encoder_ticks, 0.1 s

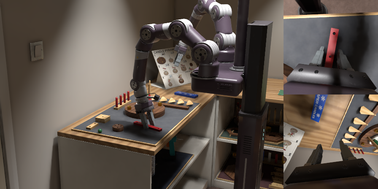R joints 44 20 43 74 31 39 -93, 435 -445 233, 31 15 -94, -44 90 0, 56. L joints -5 52 35 83 -6 28 -3, 348 173 28, -33 8 -94, 24 97 0, 43. Torso joints 769. Base. Camera -409 1840 728, 42 -87 -28, -90 -43 0
2543,2280,2537,2895,2398,2491,989,56,1987,2645,2450,2998,1979,2372,2016,43,769,0,0,2048

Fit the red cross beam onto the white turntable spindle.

2543,2281,2537,2895,2398,2491,990,56,1988,2645,2449,2997,1981,2374,2018,3,769,0,0,2048
